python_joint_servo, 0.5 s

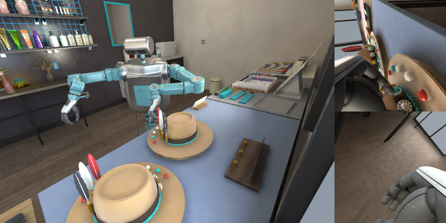R joints 99 71 -82 112 58 -86 73, 540 -400 886, -9 1 -100, 84 -54 -8, 25, tips 15 27 124, 24 67 125, 6 67 125. L joints 94 35 -92 124 20 -97 33, 564 165 883, 45 62 -64, -81 58 0, 19, tips 15 -23 124, 15 -71 125, 6 -43 74. Torso joints 186. Base. Camera 1339 266 1320, -90 -8 -44, -6 100 -6
right.servo_j([1.722, 1.238, -1.439, 1.946, 1.005, -1.493, 1.271])
right.gripper.move(0.025)
right.move_thumb(0.015, 0.027, 0.124)
right.move_index(0.024, 0.067, 0.125)
right.move_middle(0.006, 0.067, 0.125)
left.servo_j([1.637, 0.614, -1.606, 2.165, 0.348, -1.689, 0.577])
left.gripper.move(0.019)
left.move_thumb(0.015, -0.023, 0.124)
left.move_index(0.015, -0.071, 0.125)
left.move_middle(0.006, -0.043, 0.074)
torso.move(0.186)
base.move(0.000, 0.000, 0.000)

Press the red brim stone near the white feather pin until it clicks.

right.servo_j([1.721, 1.238, -1.439, 1.945, 1.004, -1.492, 1.271])
left.servo_j([1.624, 0.664, -1.646, 2.128, 0.313, -1.596, 0.580])
left.move_thumb(0.015, -0.023, 0.125)
left.move_middle(0.006, -0.043, 0.075)
